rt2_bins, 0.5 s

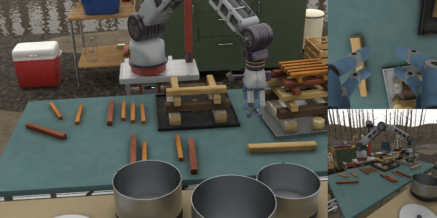R 893 341 121, -1 0 -100, -100 3 1, 39, tips 18 -28 146, 18 28 146, -18 28 146, -18 -28 146. Base. Camera 2272 8 820, -90 2 -44, 5 100 -4

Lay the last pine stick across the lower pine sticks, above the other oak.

0 181 176 93 128 128 126 176 128 128 128 128 128 128 128 128 128 128 128 128 128 128 128
